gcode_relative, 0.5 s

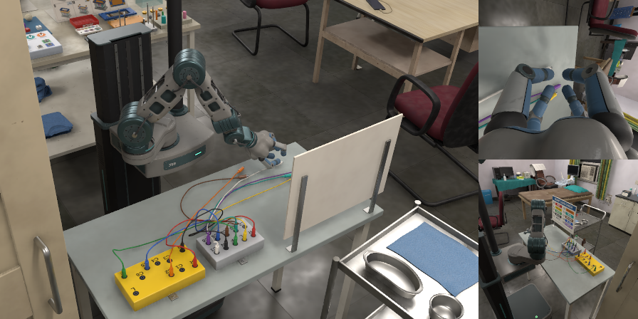R 340 331 61, 8 76 -64, 76 37 53, 29, tips 0 -24 158, 24 0 157, 0 24 158, -24 0 157. Base. Camera 1520 -892 1289, -60 53 -60, 63 77 5

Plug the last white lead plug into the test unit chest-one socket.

G91 G1 X-4.3 Y14.4 Z-31.7 A-0.2 B-0.5 C-0.6 S29.1
